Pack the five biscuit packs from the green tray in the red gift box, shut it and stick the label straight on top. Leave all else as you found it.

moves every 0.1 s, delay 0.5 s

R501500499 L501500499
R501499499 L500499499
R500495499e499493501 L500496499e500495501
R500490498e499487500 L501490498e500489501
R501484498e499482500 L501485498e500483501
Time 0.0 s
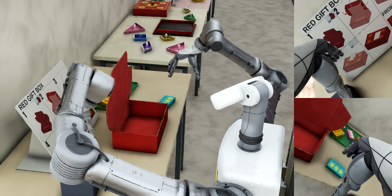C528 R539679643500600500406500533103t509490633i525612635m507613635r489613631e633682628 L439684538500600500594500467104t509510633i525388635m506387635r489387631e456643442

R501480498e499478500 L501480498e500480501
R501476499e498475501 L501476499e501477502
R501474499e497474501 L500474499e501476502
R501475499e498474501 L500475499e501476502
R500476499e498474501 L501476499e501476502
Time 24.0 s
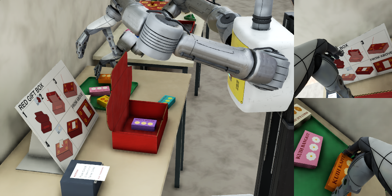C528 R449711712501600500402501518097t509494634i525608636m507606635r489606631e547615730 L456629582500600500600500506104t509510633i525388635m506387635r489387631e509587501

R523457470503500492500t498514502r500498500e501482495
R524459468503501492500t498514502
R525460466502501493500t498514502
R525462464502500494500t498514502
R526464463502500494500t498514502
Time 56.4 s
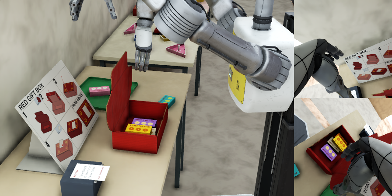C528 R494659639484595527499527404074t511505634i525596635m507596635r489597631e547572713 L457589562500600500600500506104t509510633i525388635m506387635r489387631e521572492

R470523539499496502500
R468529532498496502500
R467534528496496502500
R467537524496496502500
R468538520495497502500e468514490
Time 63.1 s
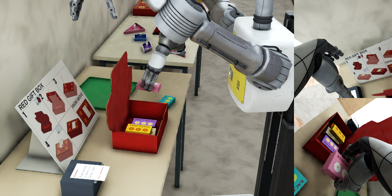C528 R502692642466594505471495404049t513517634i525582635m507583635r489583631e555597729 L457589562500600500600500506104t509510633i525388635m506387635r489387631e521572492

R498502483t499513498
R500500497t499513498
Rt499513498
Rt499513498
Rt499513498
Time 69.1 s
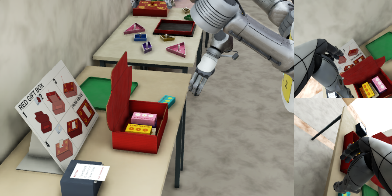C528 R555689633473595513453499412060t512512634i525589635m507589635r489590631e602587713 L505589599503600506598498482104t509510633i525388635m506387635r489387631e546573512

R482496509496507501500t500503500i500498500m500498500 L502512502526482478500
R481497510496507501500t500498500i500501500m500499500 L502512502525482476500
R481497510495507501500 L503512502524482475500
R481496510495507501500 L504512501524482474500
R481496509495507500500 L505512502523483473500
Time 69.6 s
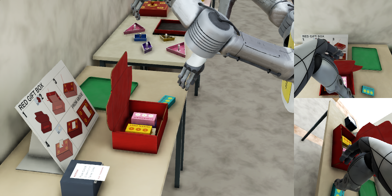C528 R544687638475596508442491419047t513520634i524583635m507584635r489583631e606591717 L505594603519579559595471508104t509510633i525388635m506387635r489387631e541587500

R481497509495507501500 L505513502522484472500
R481497510495508501500e499505501 L504513502522484472500
R482497510495508501500 L505513502521484471500
R482496509496507501500 L505512502520485470500e502522490
R482497510496507501500 L505512502520486470500e503520490
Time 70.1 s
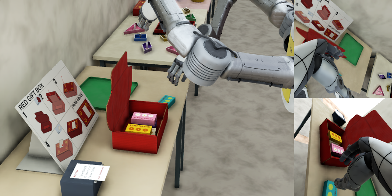C528 R534685643474597503432484429046t514520634i524582635m507582635r489583631e608595720 L506598606518534592568428513104t509510633i525388635m506387635r489387631e540602490

R481497510495507501500 L505512502520487469500e503521491
R481497510495507500500 L504512502520487469500e502524494
R481496510495507500500 L503511502519488469500e501522495
R481496509495507501500 L503512501519489468500e503518495
R482498509496507501500 L502513501519489468500e503515495
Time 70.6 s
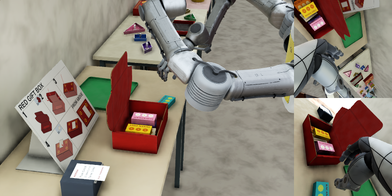C528 R523683648474597497423478440046t513520634i524582635m507582635r489583631e608598721 L507602608495492600520402493104t509510633i525388635m506387635r489387631e541616483

R482497508496507501500 L501512500520490468500
R481497509495507501500 L499512499520491468500
R481497509495507501500 L497513498520491468500
R481497508495507501500 L496514498521491468500
R481497507496507501500 L495514497521492469500
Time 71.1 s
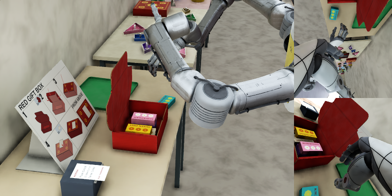C528 R512681654473596492416473453046t513520634i524582635m507582635r489583631e607602722 L507607609460471587471414458104t509510633i525388635m506387635r489387631e543626478

R481497506496508501500 L493515496521493469500
R481498504495508501500 L491517495522493470500
R480498503495507501500 L489518494523492470500
R480498502496507501500 L487520493524492470500
R480497500496507501500 L485521491524493471500
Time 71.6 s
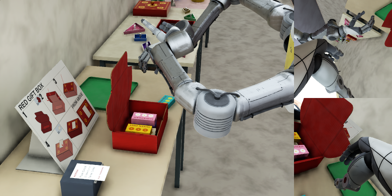C528 R502679658471595487411468466046t513520634i524582635m507582635r489583631e604606722 L504614608429476566443464426104t509510633i525388635m506387635r489387631e545631475

R480497498495507501500 L482523489525493472500
R480496497495507501500e485503490 L479524488526492473500e507551511
R480497497495508501500 L478526488527492474500e509552514
R480496496496508501500 L477528487528491475500e512555517
R481497495496507500500 L475530485528491476500e515557521
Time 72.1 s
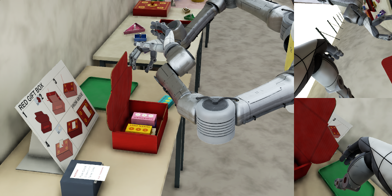C528 R491677661468593483408465481046t513520634i524582635m507582635r489583631e599610719 L497624604413499549452529417104t509510633i525388635m506387635r489387631e546637474

R480496496495507501500 L473531484528490477500e518555524
R480497495495507501500 L472532482529489479500e520553528
R482497495496507501500 L474531483527489481500e519546529
R489497497 L483521489517493489500e512528520
L495508496507497497500
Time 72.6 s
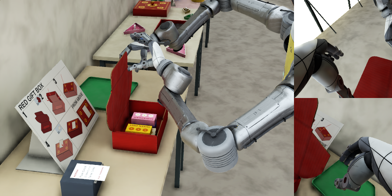C528 R479676659465591479407464497046t513520634i524582635m507582635r489583631e592612715 L485638598413523543492580441104t509510633i525388635m506387635r489387631e550664479

L501500499
hold
hold
hold
hold
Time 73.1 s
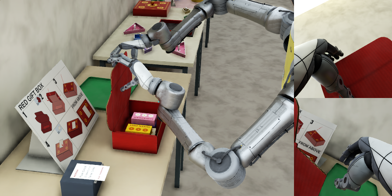C528 R469674657462590476407464510046t513520634i524582635m507582635r489583631e586614710 L472653590417535543530594484104t509510633i525388635m506387635r489387631e560688490

L501499500
hold
hold
hold
L505511499
L511521498
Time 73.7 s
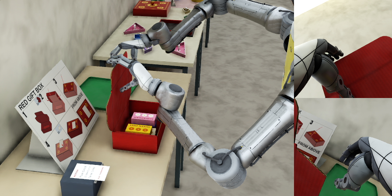C528 R469673657462589477408463510046t513520634i524582635m507582635r489583631e586614710 L472653590416534542530594485104t509510633i525388635m506387635r489387631e560689491

L518520497e513511495
L524514496
L525517495499500499500i500507502
L524522495i500510504
L520528496i500514505
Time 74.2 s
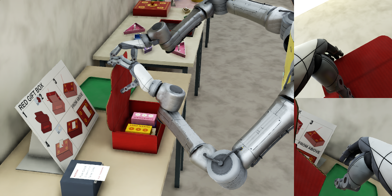C528 R469673657462589477408463510046t513520634i524582635m507582635r489583631e586614710 L473656590416534542530594485104t509510633i525388635m506387635r489387631e561690491

L514534497i500519507m500504501r500506502e519513496
L506539499i499524509m500507502r500509503e515511498
L500537500i499525509m500506501r500509503e511509500
L499528500i499518505m500504500r500502501e507506502
L498522500t501496501i500507502m500501500r500501500e503503503
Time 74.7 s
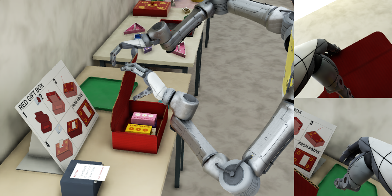C528 R470673657462589477408463510046t513520634i524582635m507582635r489583631e586614710 L486662587415532542529595485104t509510633i525374629m506383634r489381629e570696487

L495518501t501493501i500496499m500499500r500503499
L496513499t501491501i500492498m500498500r500507499
L508499489t502490500r500505500
L521485476500500498500t502490500i500498499r500499500
L522478468500502494500t502491500e509485465
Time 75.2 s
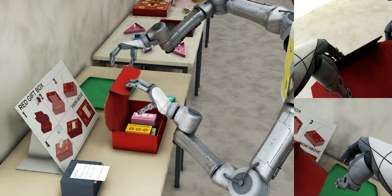C528 R469674657462590477407463510046t513520634i524582635m507582635r489583631e586614709 L488677587416533542530594485101t509510633i525396637m506389635r489389632e578703486

L515478465500503490500t501491500e500471458
L503480462499504486500t502490500e492457453
L493483458499504484500t502490500i500497499e489444451
L482486459498503483500t500494499i500501500m500503500r500502501
L473489462498503483500t500497499
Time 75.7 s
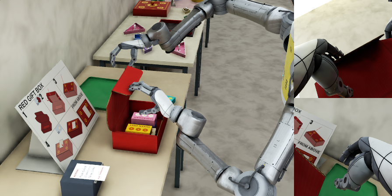C528 R469674657462589477408463510046t513520634i524582635m507582635r489583631e586614710 L493676581417535543532594485090t511495634i525390635m506387635r489390631e582703482

L464494469497502483500t500495499i500504500m500506500
L458497476497501483500t500494499i500502499m500505500
L453501483496500483500t500500501i500493498m500502500r500502500
L451505490496500483500i501494497m500503500r500505499e464442509
L451508497495499483500i501498497m500506500r500508499e460444519
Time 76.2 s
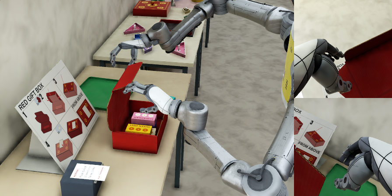C528 R469673657462589477408463510046t513520634i524582635m507582635r489583631e586614710 L490668561433557547555581479074t513482634i525394637m506389635r489390631e580679458

L451508502495498483500i500504498m500509500r500510500
L453509506495497483500i500507499m500511500r500510500
R502501500499500500500 L458508509494497485500i500508500m500511500r500511500
L475504507495498491500i500510500m500511500r500511500
L492501504i500511500m500511500r500510500
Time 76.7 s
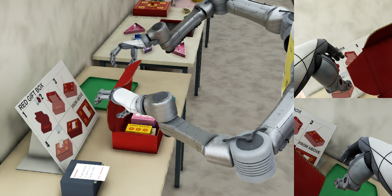C528 R469673657462590477408463510046t513520634i524582635m507582635r489583631e586614710 L467669551456578545576559474069t513481634i525396637m506395635r489395631e567649453

R502499500 L501501501499499500500i500511500m500505500r500505500
Li500505500m500504500r500504500
Lt500499500m500501500
Lt501484497i499508499m500506499
Lt500500499i500501500m500501500
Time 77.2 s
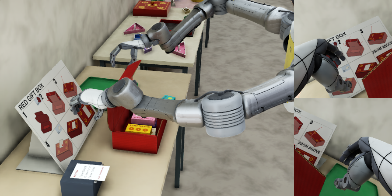C528 R469674657462589476407464511046t513520634i524582635m507582635r489583631e586614710 L447673553475589537589536473055t513481634i525408635m506412635r489412631e549627468

L502501502t499504500i500501500
hold
hold
L502500501
hold
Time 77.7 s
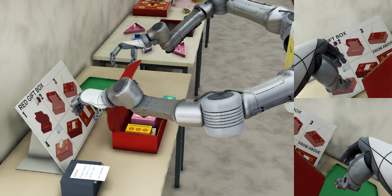C528 R469673657462589476407464511046t513520634i524582635m507582635r489583631e586614710 L447673553475589537589536473037t515473633i524420635m506419635r489418631e549627468

hold
R505500489500500501500 L509500508500500501500
R510500479 L518499515
R519500477 L527500514500500501500
R526501480 L532500509
R530501481e505497504 L535501507
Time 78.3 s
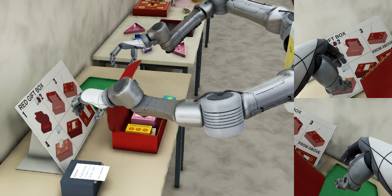C528 R469673657462589476407463510046t513520634i524582635m507582635r489583631e586614710 L448673553474589537589537473046t513481634i525418635m506418635r489418631e549627468

R529501478500500500500e502496501 L535501510
R522501476e497497497 L530501514t500497500
R514502477t500502500e493498494 L522502517
R506502476499500496500e487493487 L515502521500500496500
R500503475498500493500t500502500e483486481 L510502524499500492500t500498500
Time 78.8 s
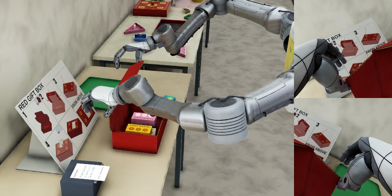C528 R476673649461589477408463511047t513518634i524582635m507582635r489583631e587615711 L457673558473589536589538474048t513482634i525418635m506418635r489418631e552630465

R496502477498500492500e483486480 L506502523498500492500
R497503481e486491483 L504503520499500495500
R507505487501500501500e494504494 L511505511500500501500e497504506
R518510492502500507500i501499500e501518505 L520510502501500507500e506516493
R526516494502500512500t500503500e505530510 L526515497502500512500t500497500
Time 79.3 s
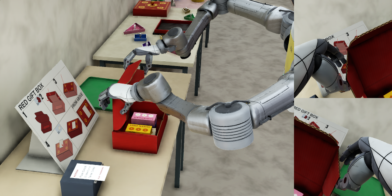C528 R485674638462590476407464510047t513519634i524582635m507582635r489583631e586613710 L470673565475589537589536473047t513481634i525418635m506418635r489418631e553632463

R528521494502500514500i500498500e506538510 L528521496503500514500
R527526494503500515500i500498500 L527526496504500515500i501501501
R525530494503500515500 L525530496504501515500
R521531495502500515500 L521531496503501515500t500501500
R516529496502499513500t500499500e503538498 L516529497503500513500
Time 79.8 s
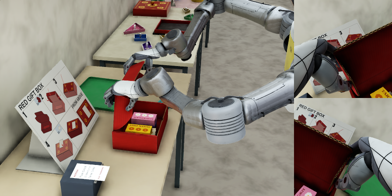C528 R487676629465591476406467510047t513519634i525583635m507582635r489583631e582613706 L476676571477590536590533473047t513481634i525418635m506418635r489418631e550633467

R509518499504495505500 L508519494502500508500
R502507501506490497500i499498500 L500507490i499501499
R499500503507488493500 L494498480499501502500e507489488
R499499503507487492500i499497500m499500500 L493495471t500501500e511484483
R499498503507487491500t500500499 L497492466499501502500e516483480
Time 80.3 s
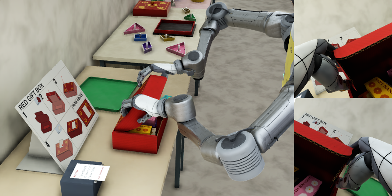C528 R500687627442579481419442508045t514521634i525583635m507582635r489583631e586635710 L488687569454579541578558475045t514479634i526417636m506418635r489418631e562657460

R499498502506488491500i500496500 L505491469499501502500i500499500e517481480
R498498502506488492500 L520489477498501502500e518481481
R498498502507488492500t500500501m501500500 L534489486498501502500e520483481
R498497502507487492500t500500501i501496500 L546488493498501502500e520481482
R498497502507487492500 L552487497498501502500e520483484
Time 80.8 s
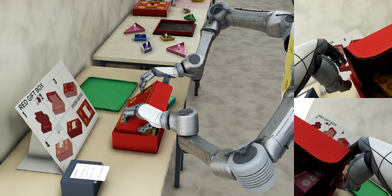C528 R501691627447582480418444489047t513519634i525583636m507582635r489583631e587631712 L487690561448575542572564475046t514480634i525419635m506418635r489418631e570660454

R498498502507488492500 L554487505498501503500e514487489
R497498501507488492500 L552489513498501503500e505497497
R497498501507488492500 L543492525498501503500e491513508
R497498501507488492500i500498499 L533495537498502502500e478529520
R496498501507488492500 L522498548498502502500e465541535
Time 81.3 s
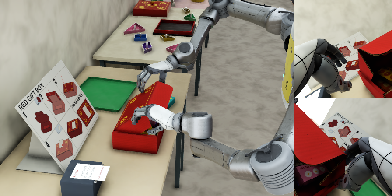C528 R500690628464591480416459464046t513519634i524582636m507582635r489583631e587618711 L499684550446574541569566472047t513481634i525418635m506418635r489418631e581651444

R496498501507488493500 L515501554498502502500e458545549
R498498500505492496500i500499500 L510502558498502503500e456543558
L508501558498501503500e459538563
Ri501500500 L508501558498501502500e464532566
L508502554498501502500e471525563
